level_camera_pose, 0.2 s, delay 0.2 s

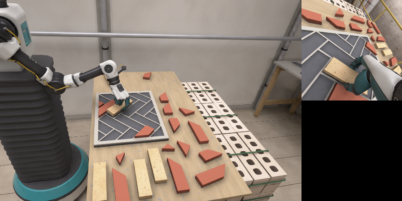R -117 668 909, -16 98 10, 80 19 -56, 43, tips 14 16 124, 24 75 125, 6 75 126, -10 43 56, -22 41 51. Base. Camera 1616, 5 57 82, 100 -8 0
R471667477484598510580519444043t500500500i500500500m500500500r500500500l500500500 B500500500

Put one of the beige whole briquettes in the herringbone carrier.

R471669477484598510580519444029t505535490i498482495m500483495
